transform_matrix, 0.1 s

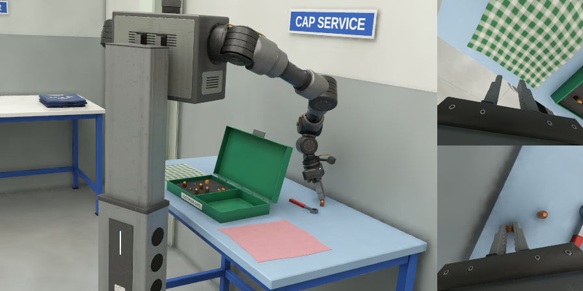R 525 -402 19, 7 -37 -93, -98 -19 0, 15. L 306 290 107, 0 0 -100, -6 -100 0, 33. Base. Camera -1343 -1088 659, 82 52 -23, 54 -84 5
right matrix: 0.174 -0.982 0.068 0.525 -0.910 -0.186 -0.370 -0.402 0.377 0.003 -0.926 0.019; gripper: 0.015
left matrix: 0.998 -0.061 -0.001 0.306 -0.061 -0.998 0.003 0.290 -0.001 -0.003 -1.000 0.107; gripper: 0.033
base: 0.000 0.000 0.000

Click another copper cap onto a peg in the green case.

right matrix: 0.201 -0.976 0.081 0.525 -0.909 -0.217 -0.355 -0.397 0.365 -0.003 -0.931 0.039; gripper: 0.000
left matrix: 0.998 -0.061 -0.001 0.306 -0.061 -0.998 0.003 0.291 -0.002 -0.003 -1.000 0.107
